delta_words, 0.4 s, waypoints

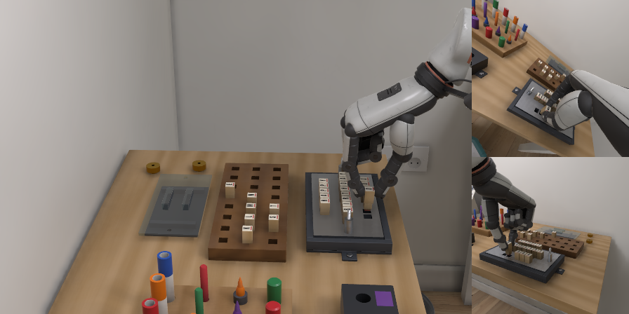R 214 569 1031, -4 100 1, -99 -4 9, 2, tips 21 50 176, 23 82 178, 9 64 89, -14 61 79, -31 59 73. Base. Camera 642, -1 44 90, 100 2 0

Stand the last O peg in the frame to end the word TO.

R down 9 away 1 tipright 2 close 1t501511496i501489496m500500500r500500500l501500501 B500500500
